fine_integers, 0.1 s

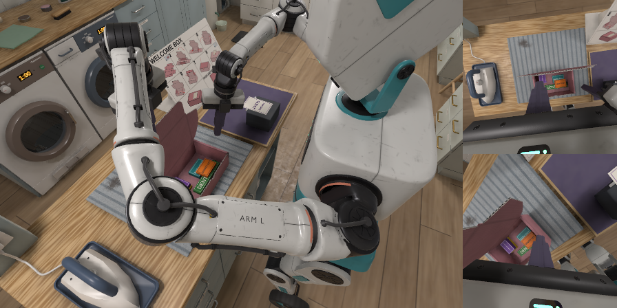R 448 -71 148, 15 13 -98, -81 -55 -19, 0. L 535 136 320, 17 -5 -98, -7 -100 3, 0. Base. Camera 159 460 791, 25 -56 -79, -92 -38 -2
44806,-7062,14791,-26097,13889,-1063,0,53519,13550,32023,30885,-1024,2630,0,0,0,0

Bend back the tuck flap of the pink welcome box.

45107,-8954,15376,-26505,11693,-907,48,55080,9154,32216,31119,-1081,3167,38,-1,0,-1
